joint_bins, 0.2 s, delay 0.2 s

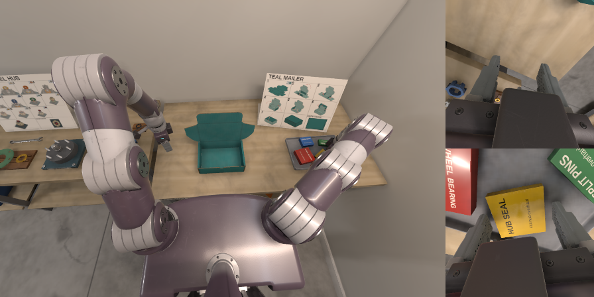R joints 51 80 -10 69 0 40 -87, 391 -595 881, 0 0 -100, 59 -81 0, 90. L joints 6 36 -1 118 0 28 -78, 426 226 1031, -1 0 -100, -95 -31 1, 56. Torso joints 816. Base. Camera 10 -7 1676, 50 -3 -87, -6 -100 0

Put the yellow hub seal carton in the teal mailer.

128 129 128 127 128 128 128 245 128 128 128 128 128 128 128 152 128 128 128 128
